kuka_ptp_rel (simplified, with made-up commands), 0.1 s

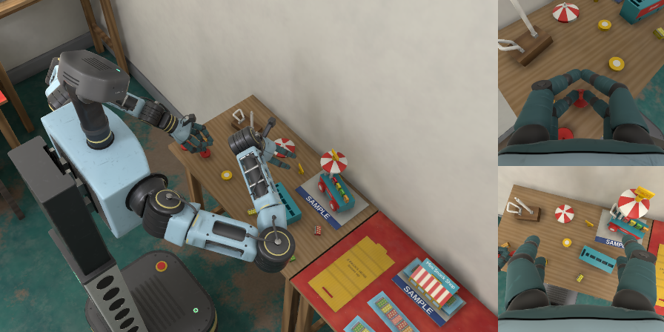R joints 68 58 -69 131 53 -78 146, 485 -148 239, 57 15 -81, 26 -97 0, 112, tips 19 -66 131, 19 66 131, -19 66 131, -19 -66 131. L joints 22 65 -64 126 20 -30 124, 420 116 66, 56 -52 -65, -69 -72 0, 0, tips 19 6 130, 19 -7 131, -19 -10 131, -19 10 131. Torso joints 719. Base. Camera -186 -909 1578, 35 46 -81, 78 -63 -2

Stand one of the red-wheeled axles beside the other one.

L: PTP_REL {A1 -0.13, A2 -0.27, A3 -0.03, A4 -0.43, A5 -0.15, A6 0.21, A7 -0.08}
